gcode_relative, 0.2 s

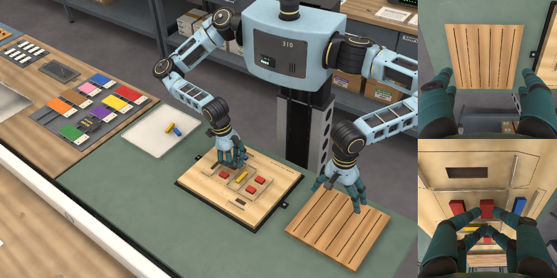R 379 -21 49, 1 29 -96, -100 8 2, 15, tips 19 -16 129, 19 15 130, -19 3 129, -19 -7 129. L 414 356 152, 0 -1 -100, -8 -100 1, 112, tips 18 66 131, 19 -66 131, -19 -66 131, -19 66 131. Base. Camera 1202 594 1124, -55 -48 -68, -58 81 -10

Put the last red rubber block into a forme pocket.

T1 G91 G1 X0.2 Y2.3 Z-1.9 A0.0 B0.0 C0.0 S0.7
